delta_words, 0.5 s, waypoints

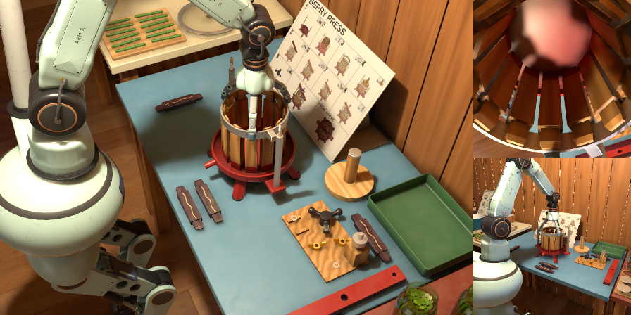R 37 937 1024, 0 100 0, 82 0 -58, 142, tips 0 -92 140, 79 45 140, -77 44 141. Base. Camera 1136, -1 73 68, 100 1 0

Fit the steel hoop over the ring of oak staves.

R down 3 tipaway 0t500497498i504501498m496502498 B500500500
